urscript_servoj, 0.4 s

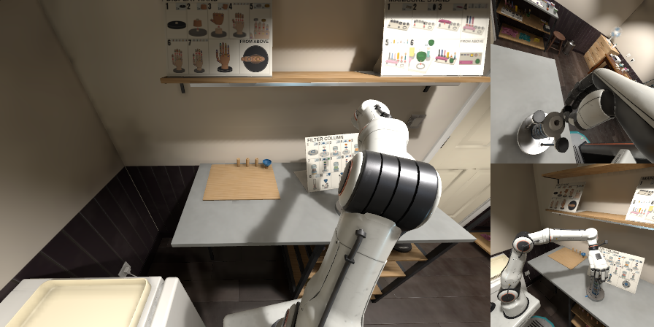R joints 40 18 78 -71 105 65, 412 -476 1115, 0 -2 -100, -70 -71 2, 15, tips 21 47 177, 33 84 178, 9 84 177, -14 57 94, -30 56 85. Torso joints 469. Base. Camera 28 140 1553, 81 -14 -57, -17 -99 0
servoj([0.6952, 0.3179, 1.3698, -1.2420, 1.8326, 1.1396])
rq_move(227)
set_thumb([0.021, 0.047, 0.177])
set_index([0.033, 0.084, 0.178])
set_middle([0.009, 0.084, 0.177])
set_ring([-0.014, 0.057, 0.094])
set_little([-0.030, 0.056, 0.085])
set_torso([0.469])
set_base([0.000, 0.000, 0.0000])

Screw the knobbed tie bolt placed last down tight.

servoj([0.7168, 0.5807, 0.9901, -1.5465, 2.4765, 1.0895])
rq_move(255)
set_thumb([0.022, 0.053, 0.175])
set_index([0.033, 0.081, 0.177])
set_middle([0.008, 0.079, 0.176])
set_base([0.000, 0.000, 0.0001])
